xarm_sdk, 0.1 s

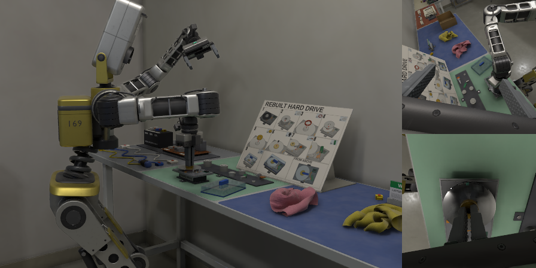R 355 25 863, 0 0 -100, 81 58 0, 7. L 450 170 1259, 9 -84 -53, -91 15 -39, 110. Base. Camera -43 -1687 1259, 25 96 -16, 97 -25 0
right.set_servo_cartesian([355.2, 25.0, 862.8, -180.0, 0.0, 125.8])
right.set_gripper_position(56)
left.set_servo_cartesian([449.8, 170.1, 1258.7, -143.3, -48.8, -128.6])
left.set_gripper_position(850)
base.move(0.0, 0.0, 0.0)

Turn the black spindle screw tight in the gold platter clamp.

right.set_servo_cartesian([354.6, 26.4, 860.8, -180.0, 0.0, 98.8])
right.set_gripper_position(36)
left.set_servo_cartesian([450.1, 170.7, 1258.6, -143.4, -48.8, -128.6])
